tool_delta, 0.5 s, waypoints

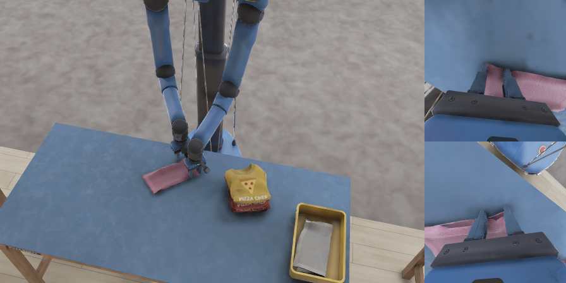R -132 1671 1294, 1 100 -3, 87 1 49, 38. L -65 1673 1198, -4 100 7, -87 0 -50, 35. Base. Camera 1691, 1 77 64, 100 -1 0

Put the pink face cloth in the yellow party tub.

R494510489510502499500 L500499503500500500500 B500500500
